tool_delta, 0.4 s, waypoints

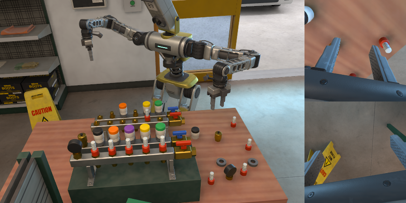R -444 661 1630, 0 100 0, 24 0 -97, 110. L 298 760 1114, 0 100 0, 89 0 46, 49. Base. Camera 1759, -3 54 84, 100 5 0

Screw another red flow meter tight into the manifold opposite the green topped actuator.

R500500500 L472583535499500513500 B500500500
